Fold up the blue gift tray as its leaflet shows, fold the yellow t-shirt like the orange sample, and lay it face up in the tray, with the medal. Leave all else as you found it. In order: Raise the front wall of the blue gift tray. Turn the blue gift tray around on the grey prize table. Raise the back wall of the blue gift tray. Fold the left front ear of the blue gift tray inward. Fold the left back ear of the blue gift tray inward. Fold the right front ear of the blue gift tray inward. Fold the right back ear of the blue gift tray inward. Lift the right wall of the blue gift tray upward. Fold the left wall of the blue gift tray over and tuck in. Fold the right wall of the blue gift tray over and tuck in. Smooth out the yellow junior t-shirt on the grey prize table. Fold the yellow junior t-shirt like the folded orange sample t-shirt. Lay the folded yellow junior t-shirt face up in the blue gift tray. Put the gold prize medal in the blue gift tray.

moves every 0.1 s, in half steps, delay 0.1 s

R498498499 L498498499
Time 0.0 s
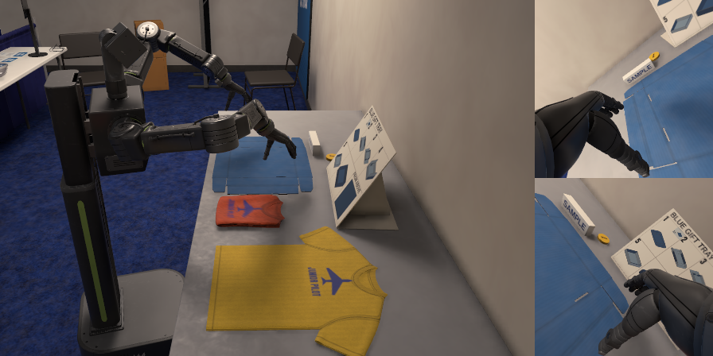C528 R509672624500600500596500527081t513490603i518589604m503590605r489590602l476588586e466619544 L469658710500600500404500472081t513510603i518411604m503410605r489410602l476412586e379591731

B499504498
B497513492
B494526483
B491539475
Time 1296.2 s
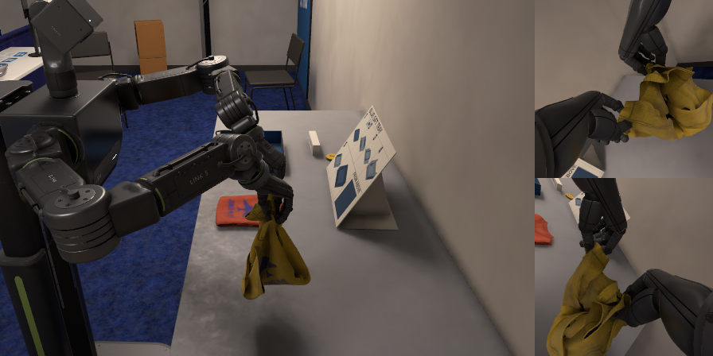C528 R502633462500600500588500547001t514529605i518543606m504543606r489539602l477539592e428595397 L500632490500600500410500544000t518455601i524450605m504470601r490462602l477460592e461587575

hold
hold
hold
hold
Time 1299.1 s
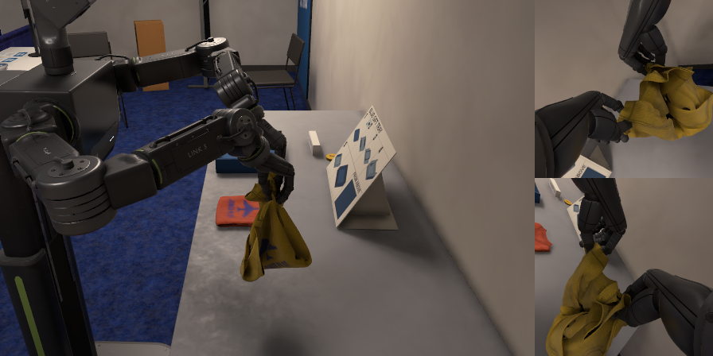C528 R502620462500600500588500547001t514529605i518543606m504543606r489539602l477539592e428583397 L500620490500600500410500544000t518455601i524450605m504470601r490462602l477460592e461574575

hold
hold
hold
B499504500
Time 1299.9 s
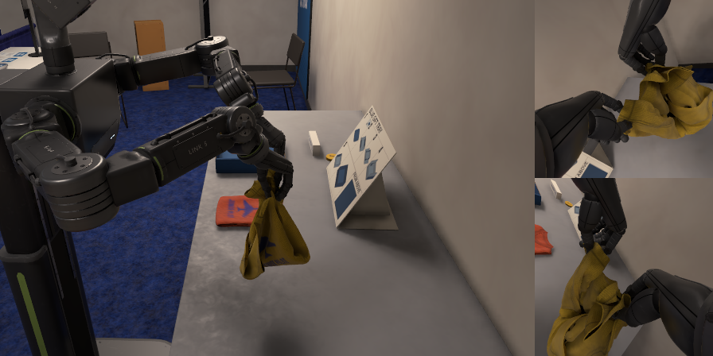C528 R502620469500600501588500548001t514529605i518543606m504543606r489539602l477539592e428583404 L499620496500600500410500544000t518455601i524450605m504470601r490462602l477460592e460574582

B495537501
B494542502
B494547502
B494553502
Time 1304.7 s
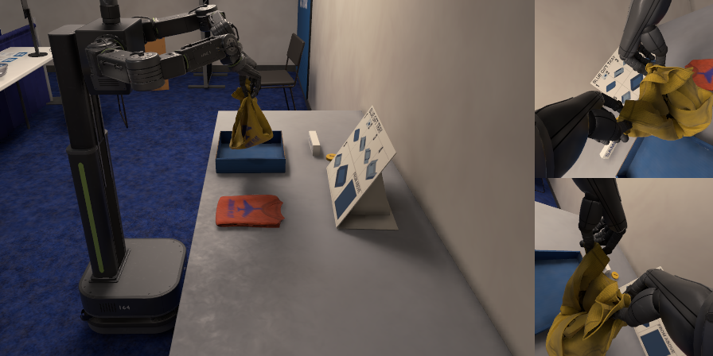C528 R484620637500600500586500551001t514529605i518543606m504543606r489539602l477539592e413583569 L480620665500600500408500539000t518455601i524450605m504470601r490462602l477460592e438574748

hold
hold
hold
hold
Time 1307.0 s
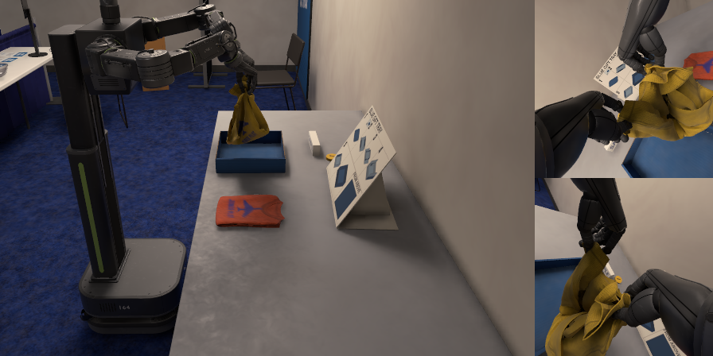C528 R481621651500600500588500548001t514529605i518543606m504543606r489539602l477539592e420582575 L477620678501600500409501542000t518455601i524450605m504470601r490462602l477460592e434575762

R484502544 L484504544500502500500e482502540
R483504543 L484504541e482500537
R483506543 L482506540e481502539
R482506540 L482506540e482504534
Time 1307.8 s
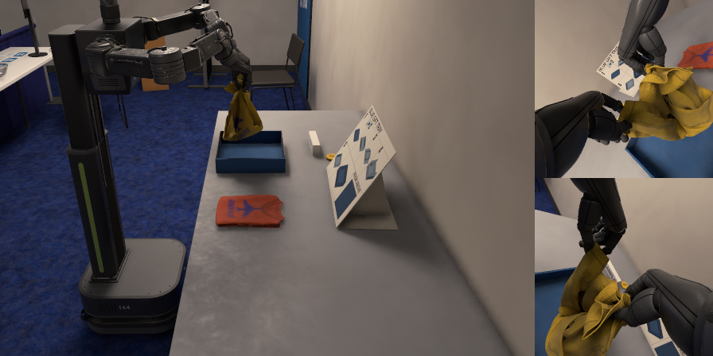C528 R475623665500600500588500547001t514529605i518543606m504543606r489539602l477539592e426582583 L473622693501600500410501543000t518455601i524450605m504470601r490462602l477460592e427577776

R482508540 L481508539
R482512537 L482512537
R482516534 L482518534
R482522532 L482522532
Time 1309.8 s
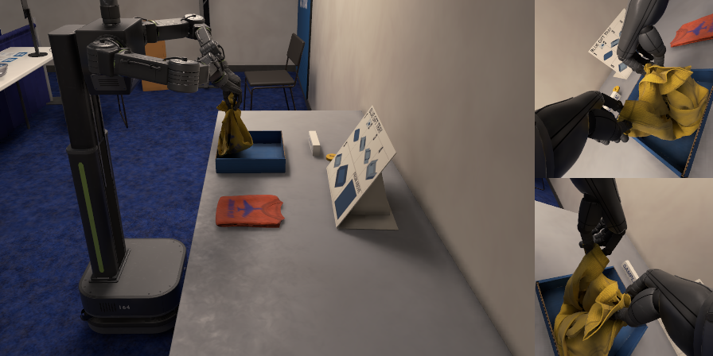C528 R465647683500600500588500547001t514529605i518543606m504543606r489539602l477539592e435593596 L463647710500600500410500543000t518455601i524450605m504470601r490462602l477460592e416590791

hold
hold
hold
L498498496
R497500497
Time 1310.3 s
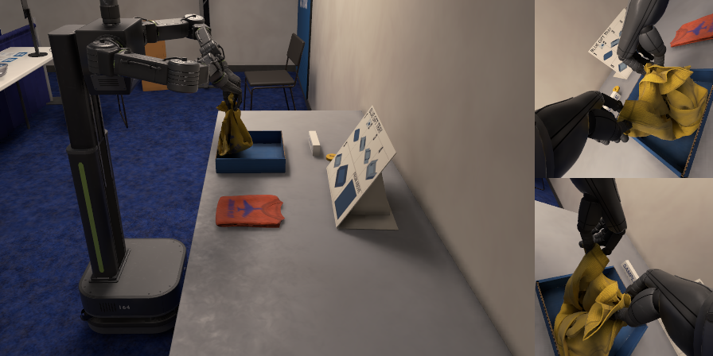C528 R465647683500600500588500547001t514529605i518543606m504543606r489539602l477539592e434593596 L463647710500600500410500543000t518455601i524450605m504470601r490462602l477460592e416590791

hold
hold
R497498497
hold
R498498499
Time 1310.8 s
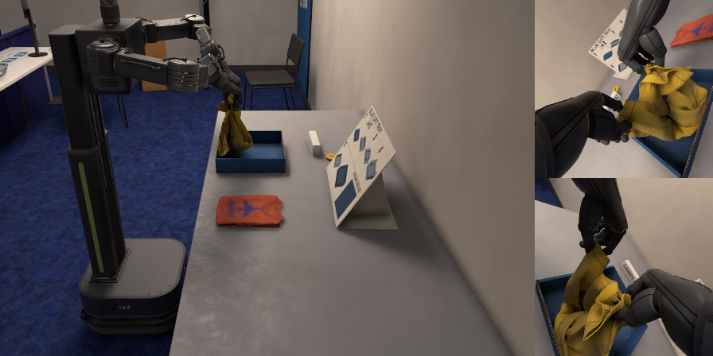C528 R465648682500600500588500547001t514529605i518543606m504543606r489539602l477539592e434593596 L463647710500600500410500543000t518455601i524450605m504470601r490462602l477460592e416590791

R504502498 L503502497
R515508494 L515508494
R525514492 L525514492502500501500
R529516490 L530516492
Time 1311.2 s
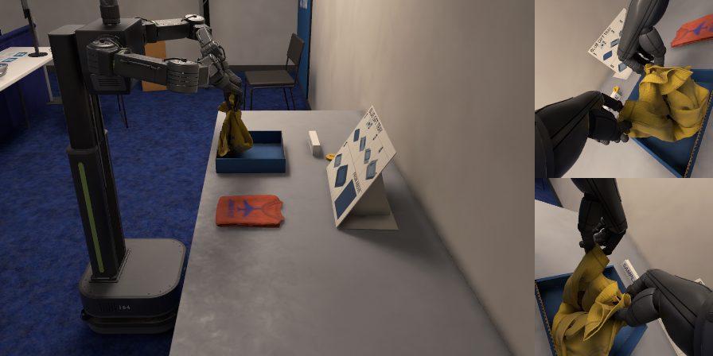C528 R467648682500600500588500547001t514529605i518543606m504543606r489539602l477539592e434594596 L464648709500600500410500543000t518455601i524450605m504470601r490462602l477460592e417590790

R532516490 L529518490
R529518490 L527520489
R526520490 L526522490
R526522490 L526522490
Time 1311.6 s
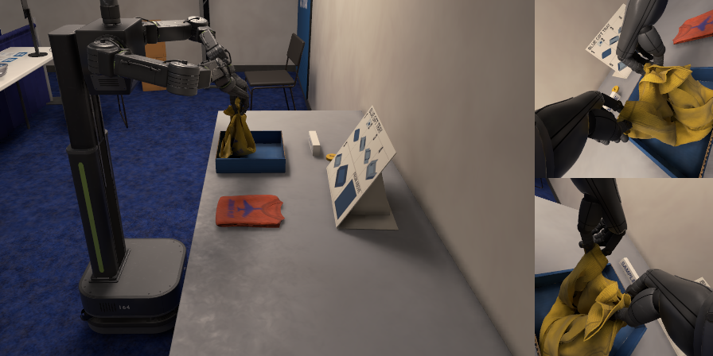C528 R473652680500600500588500547001t514529605i518543606m504543606r489539602l477539592e434596596 L470652708499600501410499543000t518455601i524450605m504470601r490462602l477460592e420592786

R526522490 L526522490
R526522490 L526524490e517504480
R526524490 L526524490e515504482
R525524489 L526524490
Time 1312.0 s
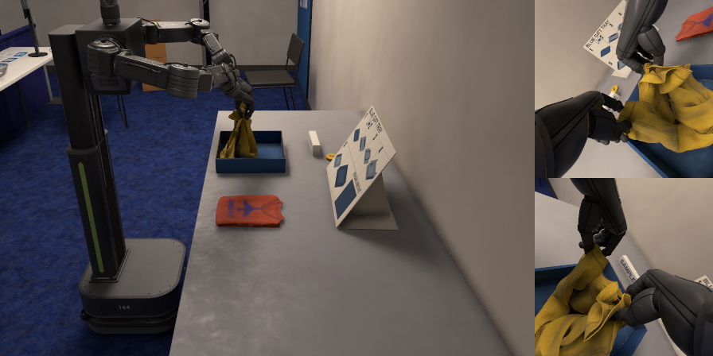C528 R478656679500600500588500547001t514529605i518543606m504543606r489539602l477539592e434597596 L475656706499600500410499543000t518455601i524450605m504470601r490462602l477460592e422594784

R523524491 L523524491
R523524491 L525526492
R525526492 L524526494
R522528492 L524528494
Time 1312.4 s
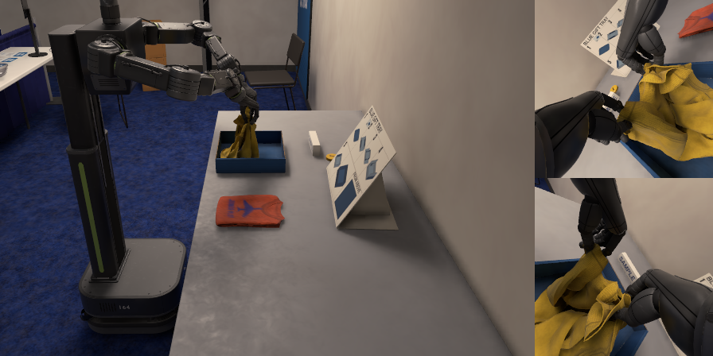C528 R482660677500600500588500547001t514529605i518543606m504543606r489539602l477539592e434599597 L480660705499600501410499543000t518455601i524450605m504470601r490462602l477460592e425595780

R522528492e504506511 L522526492
R522528492e506508515 L522526492
R524526494 L521528494
R524526494 L521528494
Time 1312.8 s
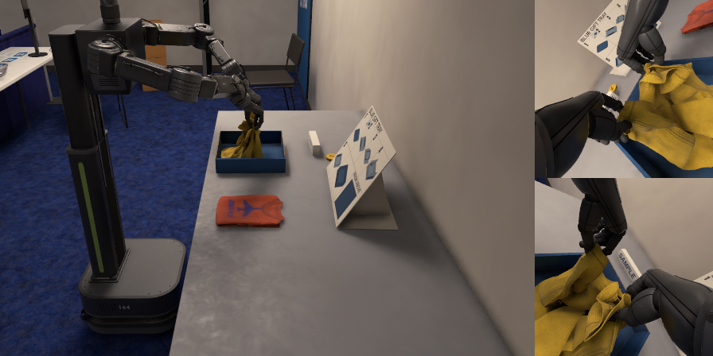C528 R487666676500600500588500547001t514529605i518543606m504543606r489539602l477539592e434601598 L484665704499600501410499543000t518455601i524450605m504470601r490462602l477460592e427598777

R522526492 L522528495500500500500
R521528494500500500500 L522528495
R521530497499500502500 L522528495502500501500
R523528498497500503500 L521528497502500501500
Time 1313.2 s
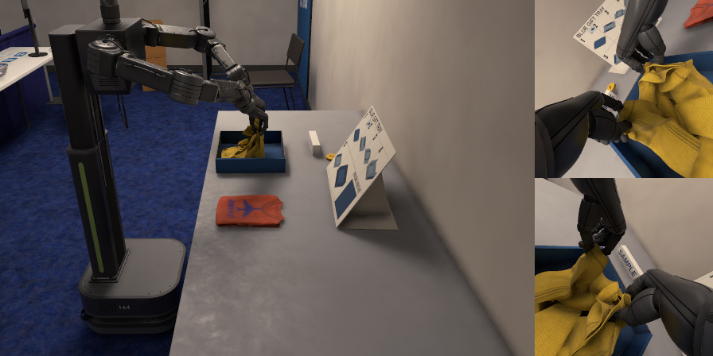C528 R491671675499600500588501547001t514529605i518543606m504543606r489539602l477539592e435603600 L488670703499600501410499543000t518455601i524450605m504470601r490462602l477460592e428601773

R521528497497500503500 L521528497502500504500
R521528497497500503500 L521530497502500504500
R521530497497500503500 L521530497502500504500
R521530497497500503500 L521530497503500503500
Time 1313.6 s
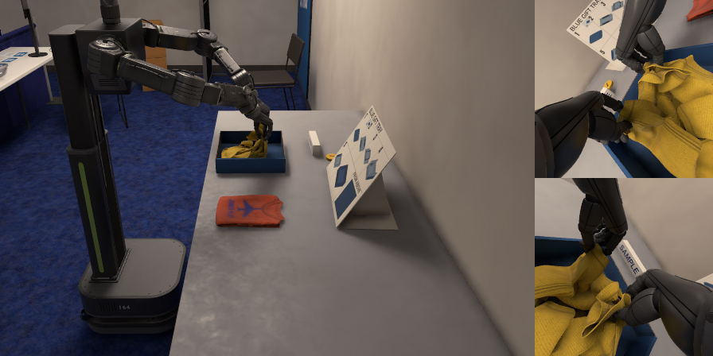C528 R495676675497600498588503547001t514529605i518543606m504543606r489539602l477539592e436606604 L492676702496600502410496544000t518455601i524450605m504470601r490462602l477460592e430603769

R517522498 L517522498
R510512498 L510512498
L501504498500500500500
R497500500
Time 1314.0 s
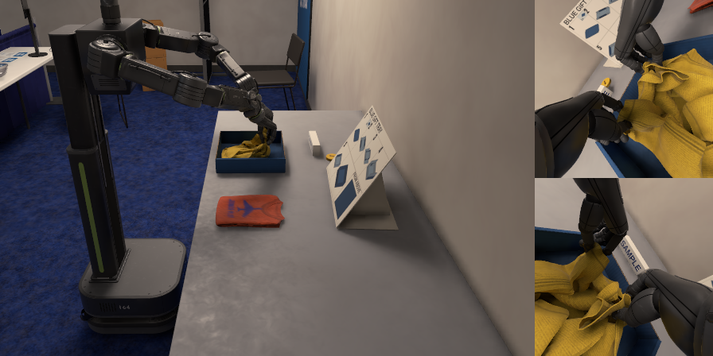C528 R498680674496600497588505548001t514529605i518543606m504543606r489539602l477539592e436608608 L495680702495600503410494544000t518455601i524450605m504470601r490462602l477460592e432605765

L497498500
hold
hold
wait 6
R501506498503500497500 L503508500498500496500
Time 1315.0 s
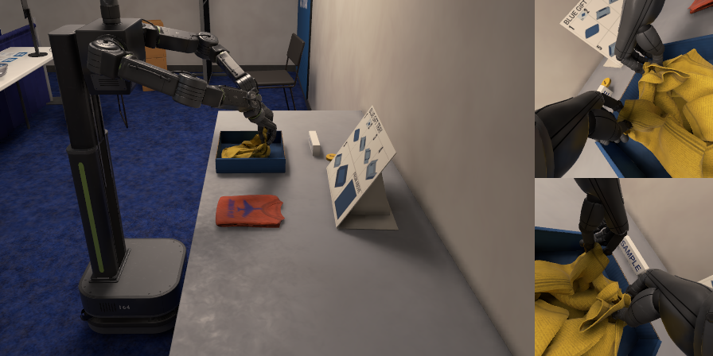C528 R498680675496600497588505547001t514529605i518543606m504543606r489539602l477539592e436608608 L495680702495600502410495544000t518455601i524450605m504470601r490462602l477460592e432606765

R503514497505500494500 L509518502496500492500
R504520495505502491500 L513524503495500491500
R507522495506502489500 L514526502495500488500e498520490
R505524497506500489500 L514528502495500488500
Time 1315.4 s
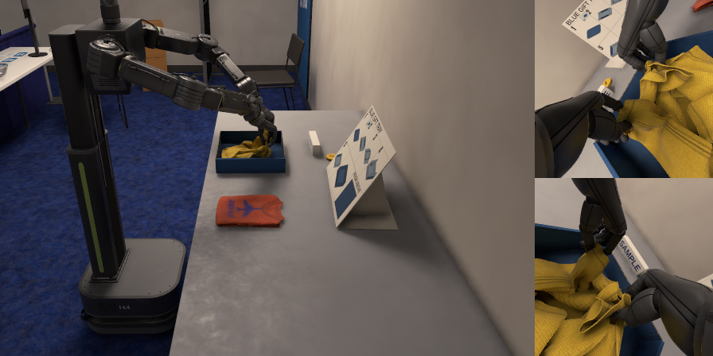C528 R499683674499600500588501547001t514529605i518543606m504543606r489539602l477539592e436610608 L497683702499600500410499544000t518455601i524450605m504470601r490462602l477460592e431608765

R505524497507500488500 L513528500495500488500
R503524497505500488500t505540476 L512528502495500488500
R501524496505500488500 L510528503495498488500
R501524496505500488500 L507530504495498488500
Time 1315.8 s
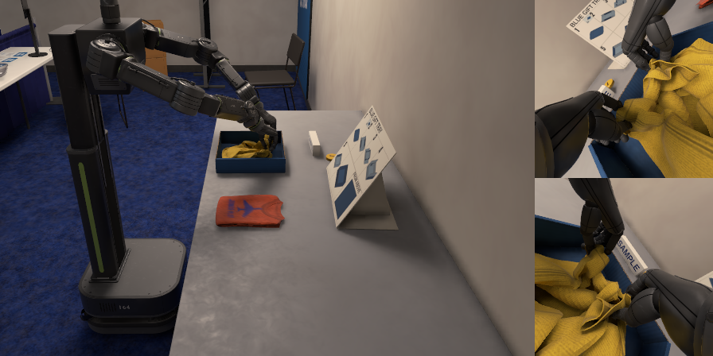C528 R501687674506600503588493547001t514529605i518543606m504543606r489539602l477539592e434614607 L500688702506600497410507544000t518455601i524450605m504470601r490462602l477460592e431612763

R503522497506500489500 L507528504495500488500
R501514498505500491500 L504520501
R498508499e499504502 L502510501i493518492
Re503498503
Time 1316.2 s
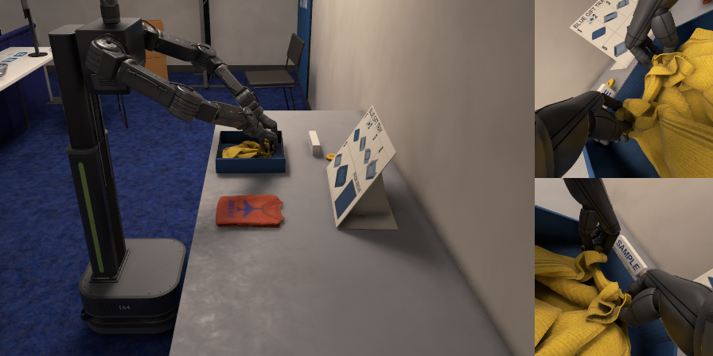C528 R501690673511599506587487547001t514529605i518543606m504543607r489539602l477539592e432618607 L502692703512599495411513543000t518455601i524450605m504470601r490462602l477460592e429617763

hold
hold
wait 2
R497498500t505539477i497476487m501487492l500501500 L497498500498500499500m500502499r500499500l500499500
Rt503529486i498486493m500495495r500506501l498505501 Lt499485490i494513495m500495502r499494501l498495501
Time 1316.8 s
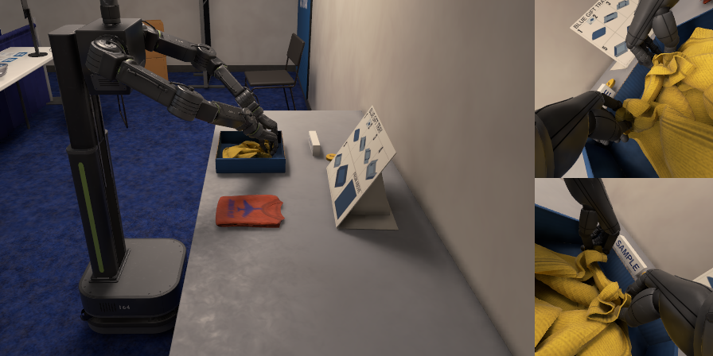C528 R501691673512599507587486547001t514529605i518543606m503543607r489539602l477540592e432618606 L502693703512599494411514543000t517455601i523450605m504470601r490462602l477460592e428618763

Rt500505497i500507500m500511500r499516501l497518502 L497498500497498500500t496507500i495503498m499484504r499486501l498488501
Rt499486500i500519500m500523501r500523501l499523500 Lt496524503i495493500m499475504r500481500l499483501
R497498500t499481500i499519500m501518499r501516500 Lt497528504i497491501m499476505r500484500l501483500
Rt499481500i498517498m500512498r501508499l502508499 Lt496529503i497491500m499479503r501491499l502490499
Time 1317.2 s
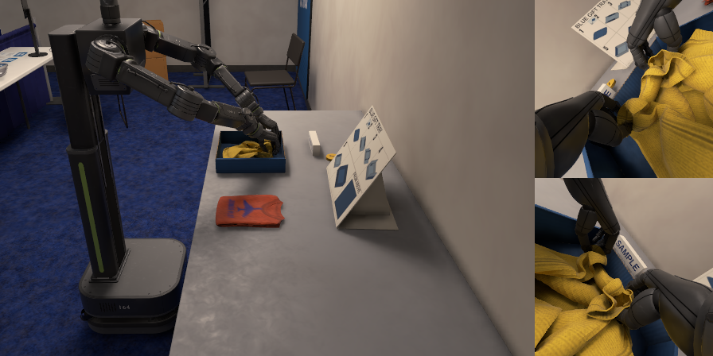C528 R501691673512599506587486547026t513521605i519558606m503562607r489560603l475561593e432618607 L502693703512599493410514542013t514472604i518444605m503449604r489444603l476443593e428618763

Rt500492500i499507499m500503499r501505499l502506499 Lt498512501i499496500m500489501l501495499
Rt500498500i499502500m500501500 Lt500501500m500495500
Rt500501500 Li501501500m500499500
Rt500501500 Lm500501500
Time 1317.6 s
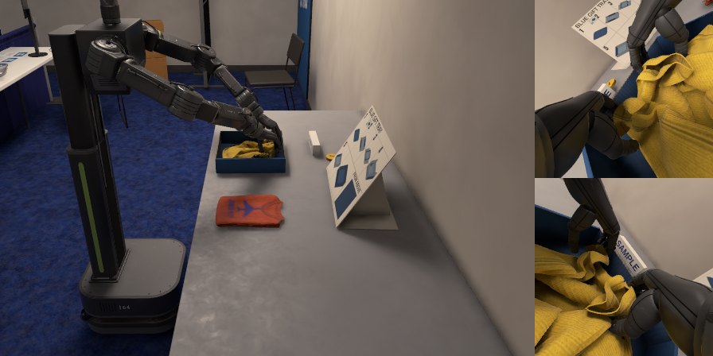C528 R501691673512599507587486547039t513513604i517565605m503565605r490565602l477567592e432618606 L502693703512599493410514542031t513482604i517440605m503439605r490440602l477438592e428618763

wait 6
R496478499499498502500 L494476501502502501500
R494456498497498503500 L490454502505502504500
R494438495498498506500 L489438504505502507500e512450517
R489434494496500507500 L488436505505500507500e513444516
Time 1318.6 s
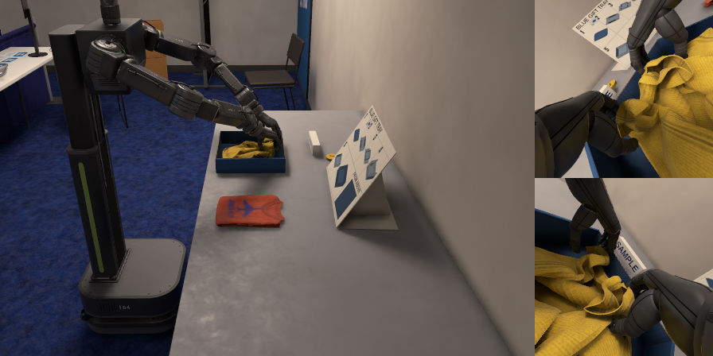C528 R501688673511599506587487547038t513514604i517565606m503565605r490565602l477567592e433616605 L502689703512599494411513543029t513481604i518440605m503440605r490440602l477438592e429616765

R484438492496500507500 L483438512505500507500e505450522
R478442489496500507500 L475444518503500505500e499456530
R469448487496500507500 L468448523502500507500e491462536
R460450485496500507500 L465450526502500507500
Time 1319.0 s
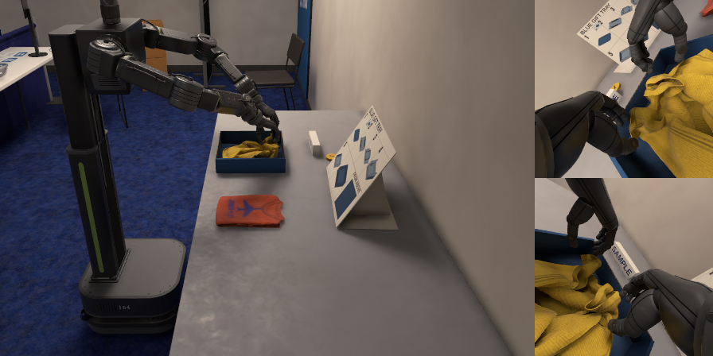C528 R499677672507600504588492547038t513514604i517565606m503565605r490565602l477567592e434608601 L499679705508600497410509543029t513481604i518440605m503440605r490440602l477438592e429607769

R456452484496500507500 L463452529504500508500
R457454483496500507500 L463452529504502508500
R457454483496500507500 L461452528504502508500
R457456483496500507500 L461454528504500508500
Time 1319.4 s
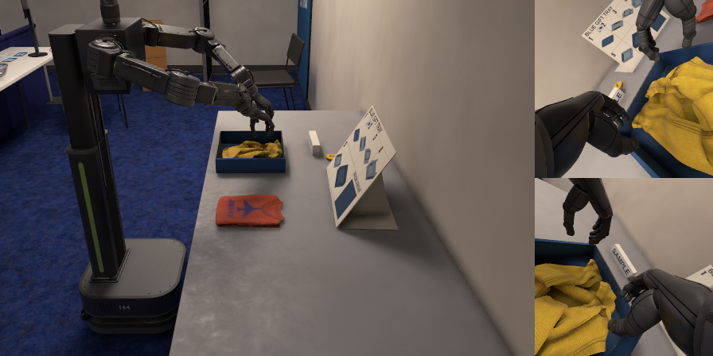C528 R492669669503600502588496547038t513514604i517565606m503565605r490565602l477567592e432603595 L493671710504600498410504544029t513481604i518440605m503440605r490440602l477438592e426601776

R450462482 L457456527
R446470481 L453462526
R441478480 L447464523
R440482481 L445468522e472480534
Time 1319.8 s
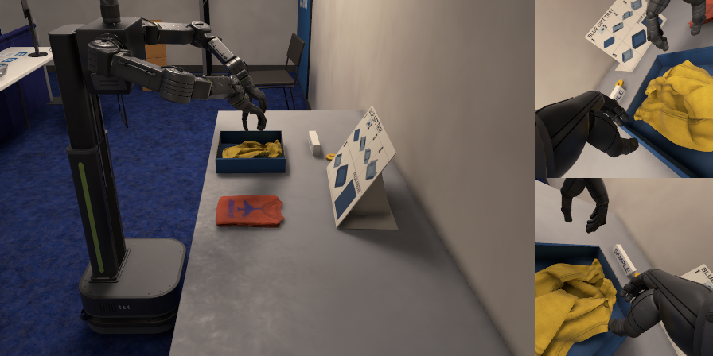C528 R484662666501600500588499547038t513514604i517565606m503565605r490565602l477567592e430599589 L486663715501600500410501544029t513481604i518440605m503440605r490440602l477438592e422596783

R439484480 L445468522
R439486480 L445468522
R439486480 L444470521
R443486481e479488472 L447470521
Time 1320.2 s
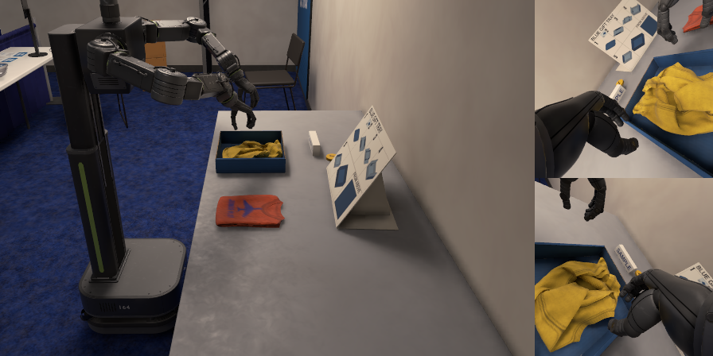C528 R474659662501600500588499547038t513514604i517565606m503565605r490565602l477567592e425598582 L477658718501600500410501544029t513481604i518440605m503440605r490440602l477438592e416593790

R459490487e485490480 L462480515
hold
hold
hold
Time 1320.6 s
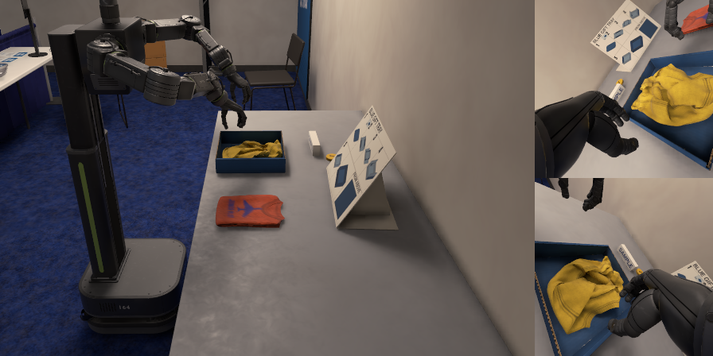C528 R467657660501600500588499547038t513514604i517565606m503565605r490565602l477567592e422597578 L470654721501600500410501544029t513481604i518440605m503440605r490440602l477438592e411592795

hold
R493512505500486500500t500503500i500497500m500497500r500497500l500498500 L498496512
R488528508500472500500t500504500m500499500r500496500l500496500 L500494526
R485540511500464500500t501517497i500491498m500495499 L501494537
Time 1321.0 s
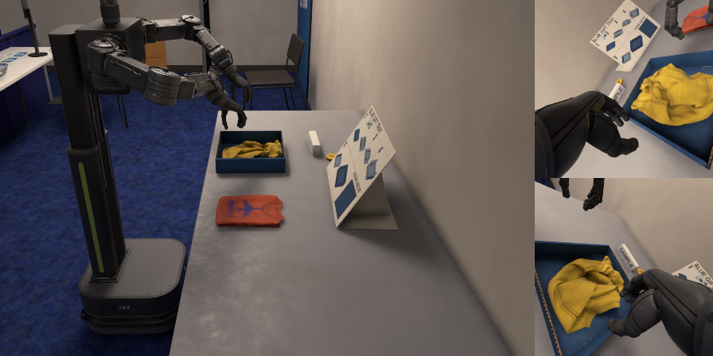C528 R467658660500600500587500549037t513514604i517564606m503564605r490564602l477567592e422597578 L470654722500600500410500544029t513481604i518440605m503440605r490440602l477438592e411592795

R487542510500462500500t500501500i500499500m500499500 L501496540
R485542511500460500500t501510498i500493499m500495499 L501496540
R487544510500460500500t499494501i500502500m500499500 L502496541502500501500e480490515
R485544511500460500500i500502500 L502494538e480488515
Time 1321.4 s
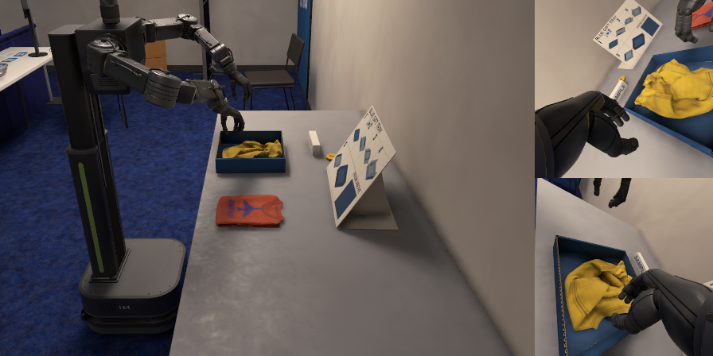C528 R465665662500600500574500567024t513523604i517559605m503561605r490561602l477563592e422598578 L471653728501600500410501544029t513481604i518440605m503440605r490440602l477438592e406591798

R487544510500462500500m500501501 L502494538e481488513
R485544511500462500500 L502494538
R485546511500460500500 L501496540
R487552510500460500500e527492533 L502494538
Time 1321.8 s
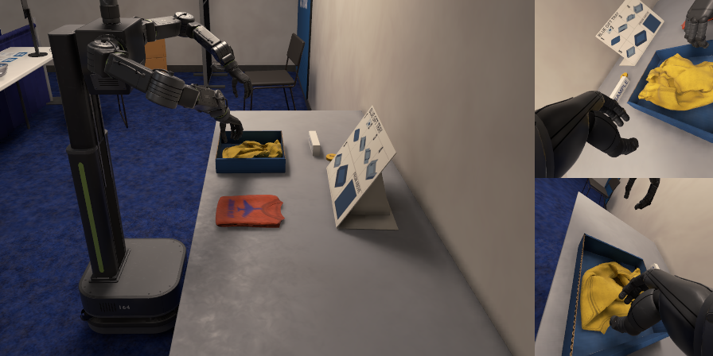C528 R462673664500600500556500583029t512519604i517561605m503560605r490561602l477563592e424599581 L471652735500600500410500544029t513481604i518440605m503440605r490440602l477438592e403589801

R488556508500460500500 L502492538
R491560508500462500500 L502492538
R491562508500464500500e520518535 L502494538
R493562505500474500500e508540525 L502496538
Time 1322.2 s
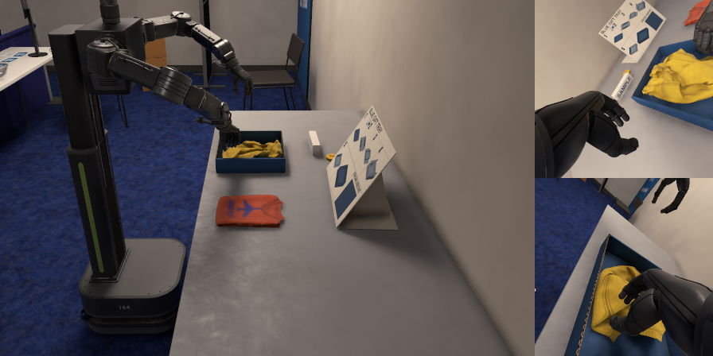C528 R460683666500600499534501594029t512518604i517561605m503560606r490561602l477563592e428598587 L472651742500600500410500544029t513481604i518440605m503440605r490440602l477438592e398589803

R493560502 L501496537
R496542499 L498496524
L498498512500500500500
hold
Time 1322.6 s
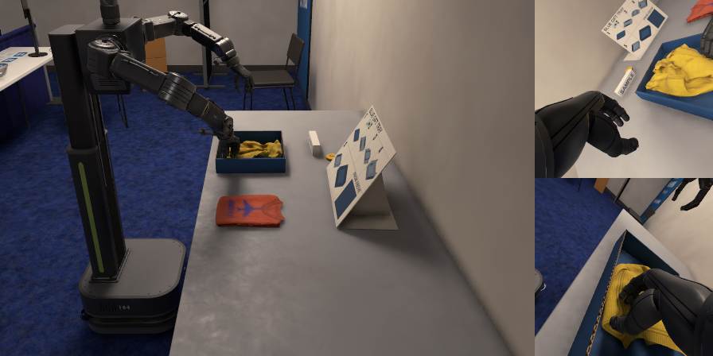C528 R460694666499600499523501597029t512518604i517561605m503560606r490561602l477563592e429605591 L472651749500600500410500544029t513481604i518440605m503440605r490440602l477438592e395589805

hold
hold
hold
R496502499
R497506500501500498500
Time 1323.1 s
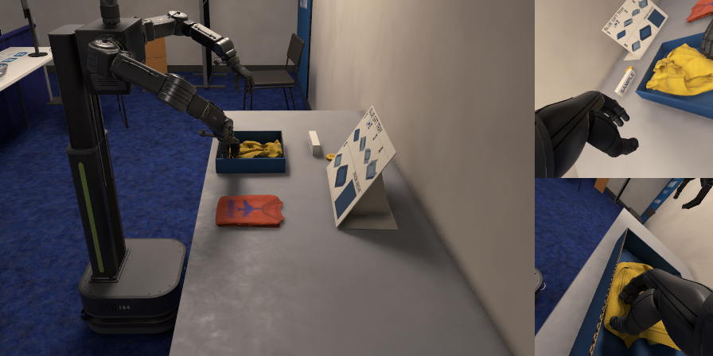C528 R460694666500600499523501597029t512518604i517561605m503560606r490561602l477563592e429605591 L473651749500600500410500544029t513481604i518440605m503440605r490440602l477438592e395589805

R497510500
R497510500
R497510500
R498508499
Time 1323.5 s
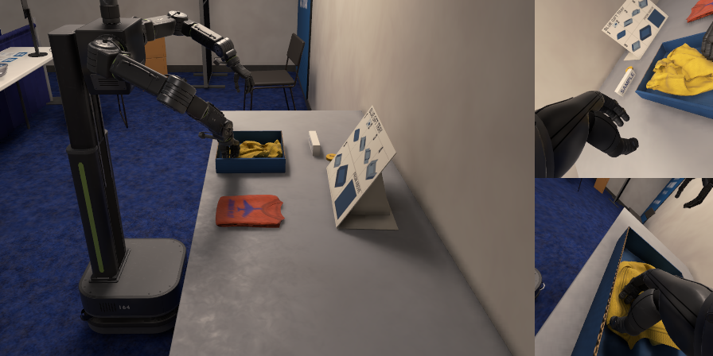C528 R460696667500600500523500597029t512518604i517561605m503560606r490561602l477563592e429607591 L473651749500600500410500544029t513481604i518440605m503440605r490440602l477438592e395589805

R498508499
R497508497
R496510499
R496512499
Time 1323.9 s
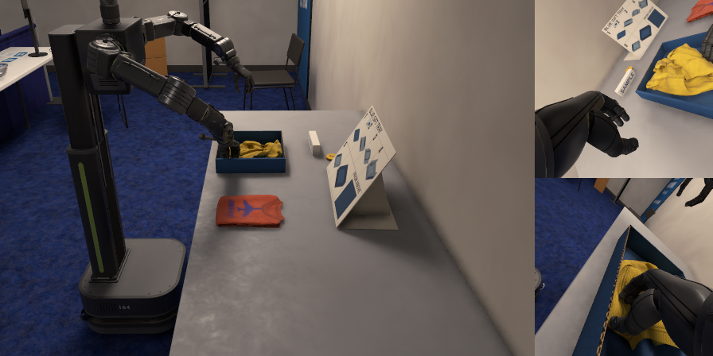C528 R460697667500600500523500597029t512519604i517561605m503560605r490561602l477563592e429608591 L472651749500600500410500544029t513481604i518440605m503440605r490440602l477438592e395589805

R498498499500500500500
R497498497i501501501m500501500
hold
Rm500501500
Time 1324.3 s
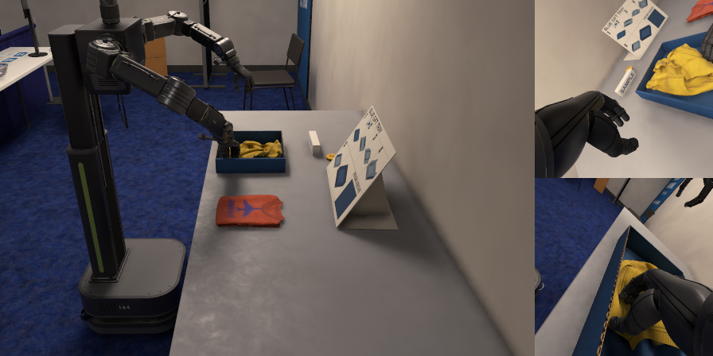C528 R460697667500600500523500597030t512518604i518560605m503560605r490561602l477563592e429608591 L473651749500600500410500544029t513481604i518440605m503440605r490440602l477438592e395589805

hold
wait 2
R497502497508500499500
R495506496518502497500
R497506495519502495500
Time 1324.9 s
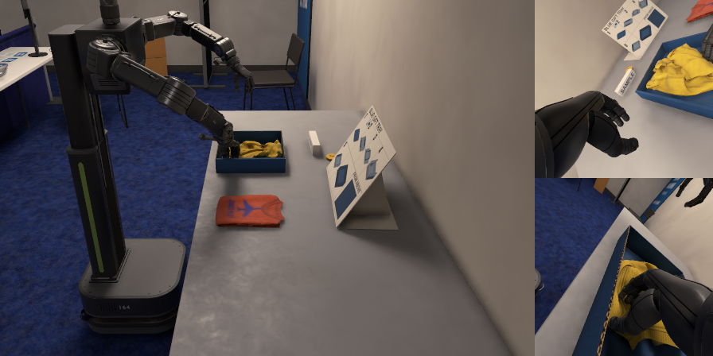C528 R460697667500600501523499597030t512518604i518560606m503561605r490561602l477563592e429608591 L473651749500600500410500544029t513481604i518440605m503440605r490440602l477438592e395589805

Ri500501500
R497504497m500501501
Rt501499501
hold
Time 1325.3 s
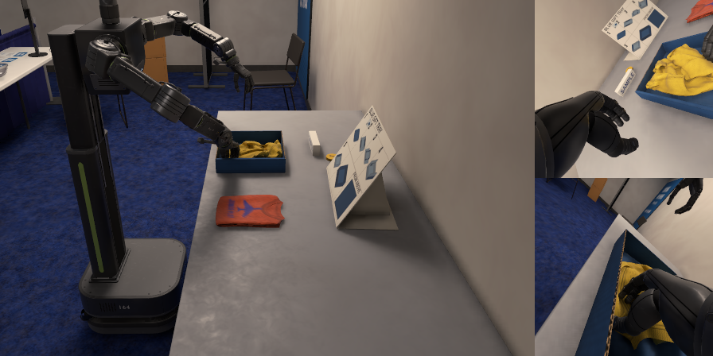C528 R460697666502600510524490597030t512519604i518561606m503561605r490561602l477563592e425612587 L472651749500600500410500544029t513481604i518440605m503440605r490440602l477438592e395589805

hold
R496506499t501498501
Rm500499500
Ri500499500
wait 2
Rt501503500i500496500m500495500r500496500l500496500
Rt500505500i500494500m500494500r500495500
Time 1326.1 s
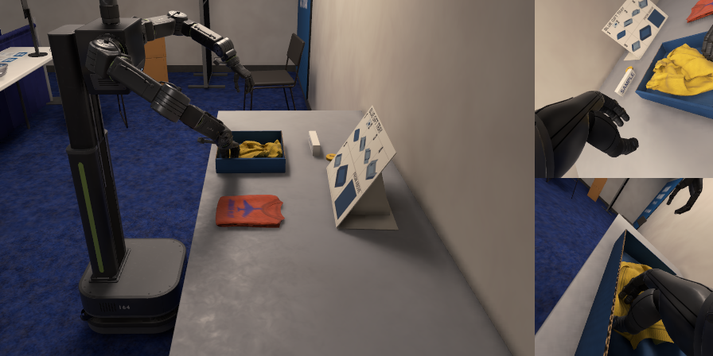C528 R460697666502600509524490597029t512519605i518560606m503561606r490561602l477563592e425612587 L472651749500600500410500544029t513481604i518440605m503440605r490440602l477438592e395589805

R496504499i500494500m500494500r500495500l500495500
R497504500t500505500i500494500m500494500r500495500l500495500
Rt501506500i500494500m500494500r500495500l500495500
Ri500493499m500493499r500495500l500495500
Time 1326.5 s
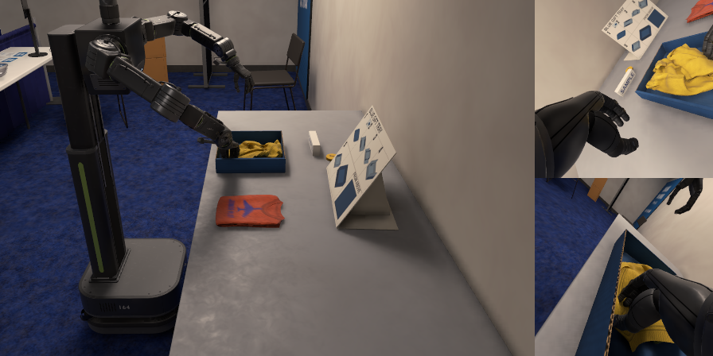C528 R460697666502600509524490597019t512522605i518553606m503554606r490554602l477557592e425612587 L472651749500600500410500544029t513481604i518440605m503440605r490440602l477438592e395589805

Rt501506499i500493499m500493499r500494500l500495500
Rt500507499i500493499m500493499r500494500l500495500
Ri500495500m500494500r500494500l500495500
Ri500495500m500494500r500494500l500495500
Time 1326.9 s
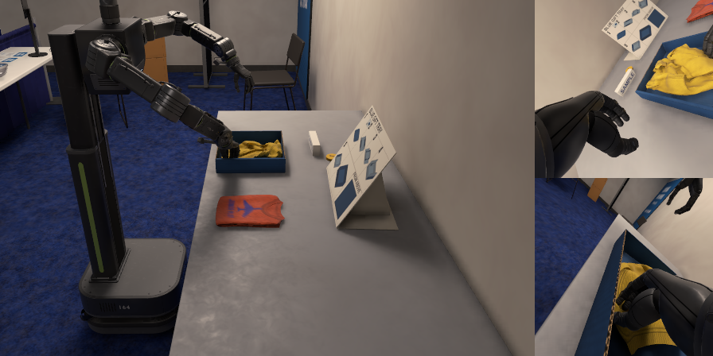C528 R460697666502600510524490597009t512526605i518547605m503547606r490548603l477551592e425612587 L472651749500600500410500544029t513481604i518440605m503440605r490440602l477438592e395589805

Rt501505500i500494500m500494500r500494500l500495500
R497506497t501506500i500494498m500499499r500494500l500495500
Rt501507500i499494498l500495500
Rt501507499i499497499m500498499l500495500
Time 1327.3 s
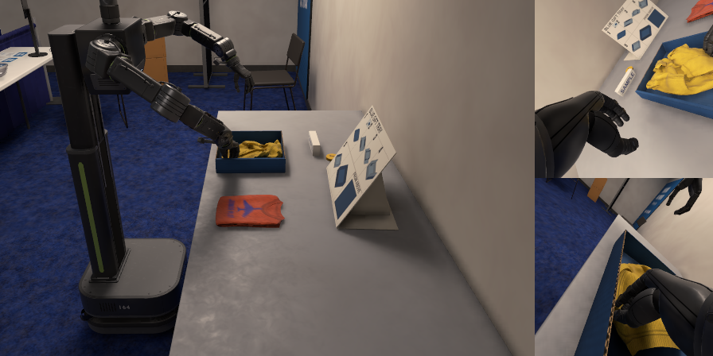C528 R460697667503599510524490597001t512529605i518540605m503544606r490540603l477544592e425612587 L472651749500600500410500544029t513481604i518440605m503440605r490440602l477438592e395589805

Rt503520492i499492496m501492497
Rt505532483i498485492m501488495
R497504500t507537476i496481489m501486493
Ri496484490
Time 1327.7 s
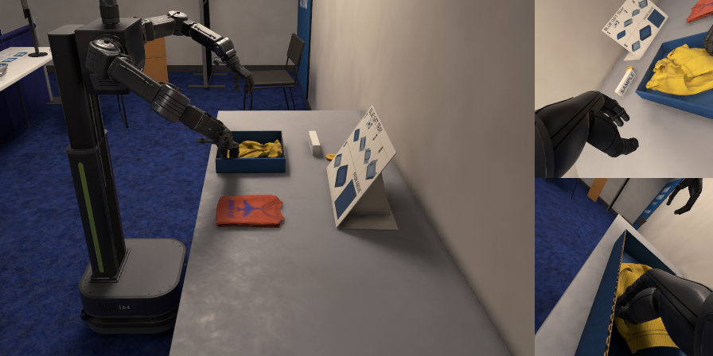C528 R460697666503599510524490597000t512534604i519536603m504544606r490538603l477540592e425612587 L472651749500600500410500544029t513481604i518440605m503440605r490440602l477438592e395589805

Rt507534478i497484490
hold
Rt508528482
R497504497t508528481
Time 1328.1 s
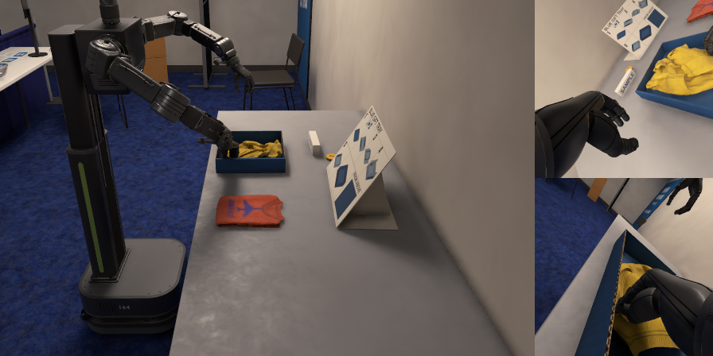C528 R460697667503599510524490597000t510541601i517533602m504542605r490538603l477540592e425612587 L472651749500600500410500544029t513481604i518440605m503440605r490440602l477438592e395589805

hold
R497506497
hold
hold
hold
R497504497
hold
hold
R496506499
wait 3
R498492499499502502500
